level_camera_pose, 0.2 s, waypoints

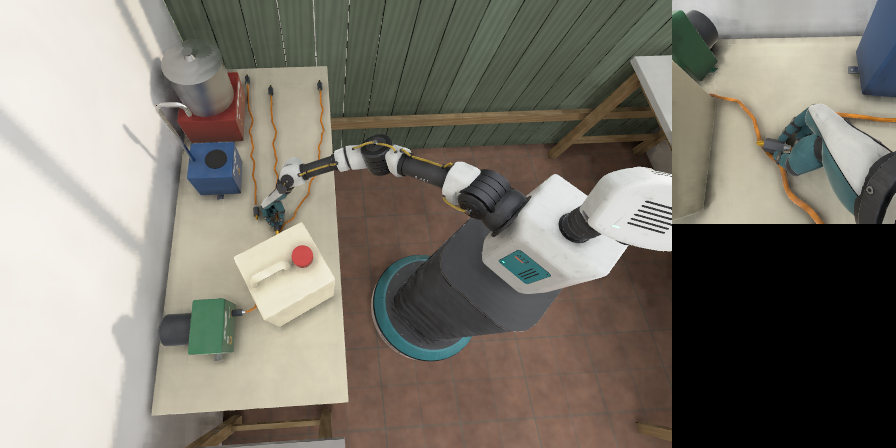R -204 1179 451, 17 75 -64, -98 21 -1, 5, tips 14 32 124, 17 61 125, 7 44 65, -9 40 58, -21 40 53. Base. Camera 2021, 2 93 36, 100 -2 0
R449795363517575436402521499005t500500500i500500500m500500500r500500500l500500500 B500500500

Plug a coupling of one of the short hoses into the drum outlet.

R449790363516575436402521499000t503515495i501485495m500500499r499501499l500501498 B500499500
